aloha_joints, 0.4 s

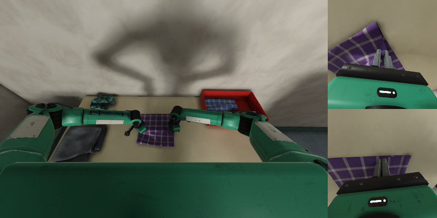R joints 52 25 -91 87 -116 73 145, 477 -69 34, -15 5 -99, -97 -20 14, 2. L joints 61 37 -107 98 59 -62 -151, 470 172 36, -1 0 -100, 70 72 -1, 10. Torso joints 836. Base. Head 0 54. Camera 129 1 816, 58 0 -82, 0 -100 0
[1.066, 0.644, -1.868, 1.715, 1.027, -1.076, -2.638, 0.09, 0.899, 0.431, -1.592, 1.523, -2.028, 1.272, 2.528, 0.02, 0.836, 0.000, 0.000, 0.000, 0.001, 0.951]

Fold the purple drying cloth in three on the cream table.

[1.083, 0.701, -1.872, 1.863, 0.989, -1.131, -2.557, 0.05, 0.906, 0.467, -1.590, 1.639, -2.041, 1.312, 2.598, 0.00, 0.836, 0.000, 0.000, 0.000, -0.002, 0.952]
